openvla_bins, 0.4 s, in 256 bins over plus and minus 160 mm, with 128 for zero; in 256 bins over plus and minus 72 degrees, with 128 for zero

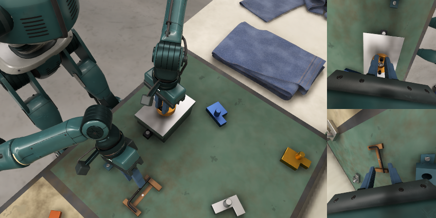R -76 183 703, 33 74 58, -71 -21 67, 36. L -4 -6 780, -7 54 84, -70 -63 34, 17. Base. Camera 746, 7 -54 -84

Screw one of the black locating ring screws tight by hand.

128 128 128 128 128 128 83 128 128 128 131 109 98 0 128 128 128
